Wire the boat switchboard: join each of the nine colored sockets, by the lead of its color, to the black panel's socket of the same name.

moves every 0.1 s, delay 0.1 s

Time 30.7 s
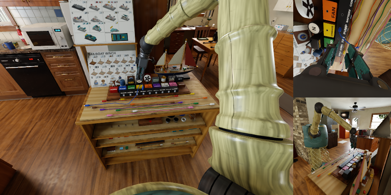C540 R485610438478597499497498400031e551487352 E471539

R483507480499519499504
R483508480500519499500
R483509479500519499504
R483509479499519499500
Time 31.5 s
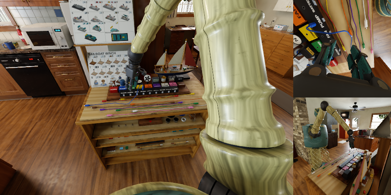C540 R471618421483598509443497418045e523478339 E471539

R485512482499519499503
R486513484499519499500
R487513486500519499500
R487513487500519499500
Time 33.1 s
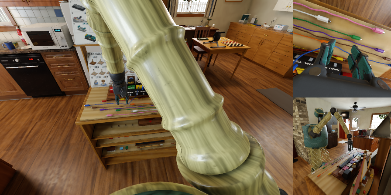C540 R458636407498599516401500487048e479486324 E471539

hold
hold
hold
hold
R498502506496500499497
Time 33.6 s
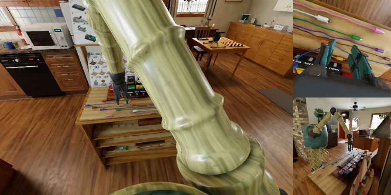C540 R458636407498599516401500487048e479486324 E471539

R496504514492500499500
R494506522488500499494
R492507527486500498494
R492508526486499498500
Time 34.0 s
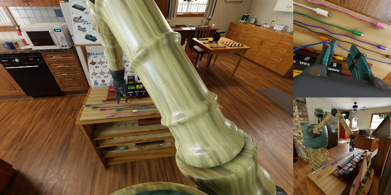C540 R456638413500600503401500487039e479491331 E471539

R493508522488499498500
R495509516492500499500
R497511511495500500500
R499513505498500500500e497514510
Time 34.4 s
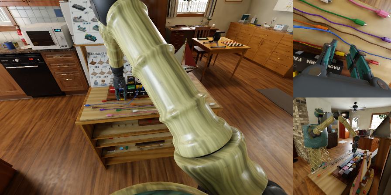C540 R453643422502599486401500486039e480504346 E471539

R499513502e495510505
R499508500e497505502
R499505500500500500497
R500505500500500500496
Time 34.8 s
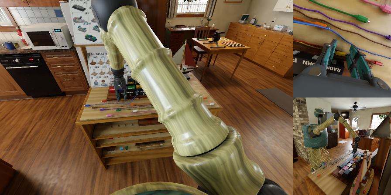C539 R453645424502599487401500486039e479507347 E471539

hold
hold
hold
R499503499499500500490
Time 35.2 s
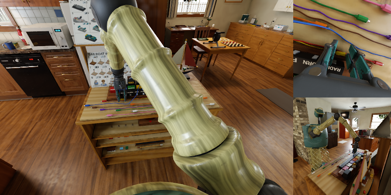C540 R453645424502599487401500486036e478507347 E471539

R499501499499500500490
R500500499499500500495
hold
R500500499500500500494
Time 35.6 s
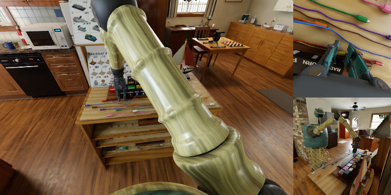C540 R453645423502599486401500486022e479506346 E471539

hold
hold
hold
R500500498499500500518
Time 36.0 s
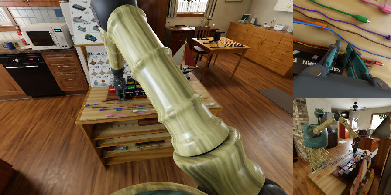C540 R453645423502599487401500486020e479506346 E471539

R500500496
R500500497500500500500
hold
R500502499
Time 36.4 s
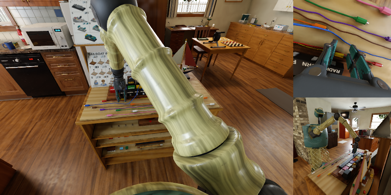C540 R453645422502599486401500486038e479506346 E471539

R500505500
R500504500
hold
hold
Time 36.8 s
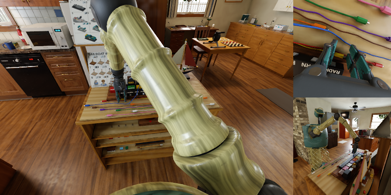C540 R453646422502599486401501486038e478506346 E471539

hold
R500501500500500500490
R500500500500500500490
R500501500500500501490
R500501500500500501490
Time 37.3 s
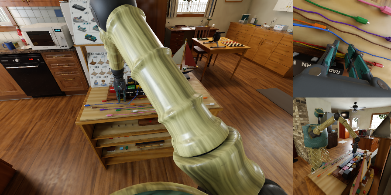C540 R453646422503599487401501486028e478506346 E471539

hold
hold
hold
hold
R497498494
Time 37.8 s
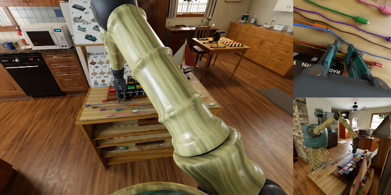C540 R453646422502599487401500486027e479506346 E471539

R495496487
R494498485
R495502486
R497503492499500500500
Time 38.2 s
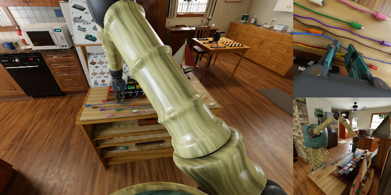C540 R451645417502599487401500486027e477504343 E471539

R499502497499500500511
hold
hold
hold
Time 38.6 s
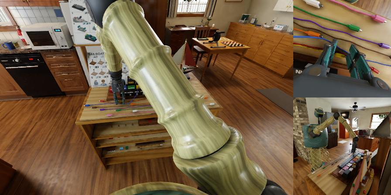C540 R451646416502599486401500486038e477504343 E471539

hold
hold
R500492500500501500500
R500484500499503501500
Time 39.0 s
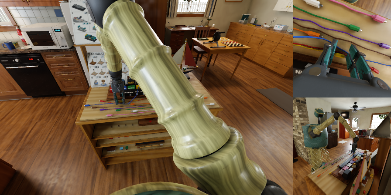C540 R451645416502599486401500487038e477503342 E471539

R500484499496507503500
R500488499494512506500
R501491500493514507500
R502492500493515507500
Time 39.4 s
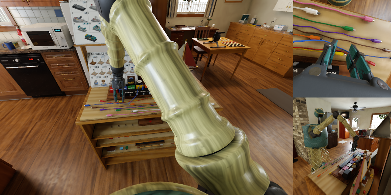C540 R451639416492598479400492502038e484500345 E471539

R501492499492516507500
R501491499492516508503
R502492500492516508500
R503492499492516508504e523497509
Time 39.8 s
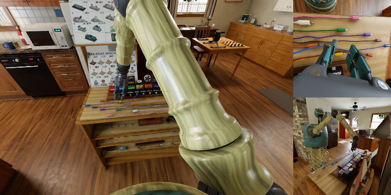C540 R451636415476593472405484527041e495498350 E471539

R502492499492516507500e522497508
R502492499493516507500e524496509
R502493500493515508500e526496509
R503495500492515508505
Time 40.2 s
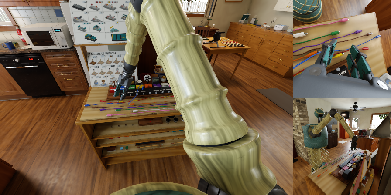C540 R452633415461587470415479548042e502497352 E471539

R502496499492516507500
R501496499492516507500
R501496499493516508500
R501497500493516508500
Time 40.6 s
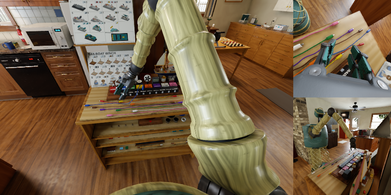C540 R453631415443578473434477572047e516496357 E471539

R501498500492515507500
R500499500492515507500
R499501499493515507500
R500502499494514507500
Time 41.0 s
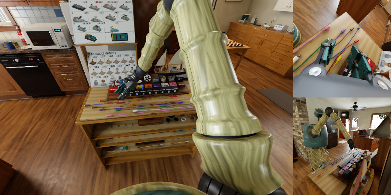C540 R453631415430568479455480587047e527497360 E471539

R499503499495511505500
R498503500496508503500e510504504
R498502500498504502500
hold
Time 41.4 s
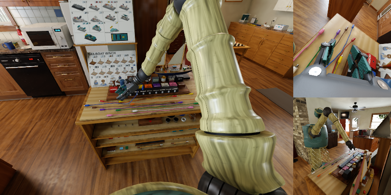C540 R452632415424563484467483593047e533498362 E471539

hold
hold
hold
hold
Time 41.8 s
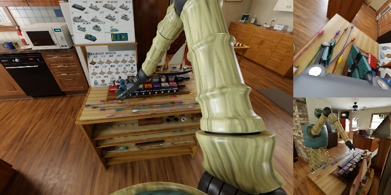C540 R452632415424563484467483593047e534499362 E471539

hold
R500502501499502502485
R501505502497504504470
R502508504495505506500
R502510506493507508500
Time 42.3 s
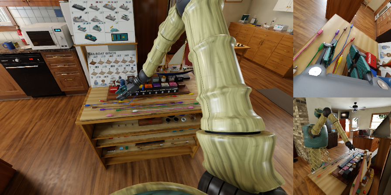C540 R453633416422560485470484594029e536501364 E471539

R502512507492509510500
R503512507492510511500e527528518
R504513507492509510500e524528517
R502512506493508509500e523527515
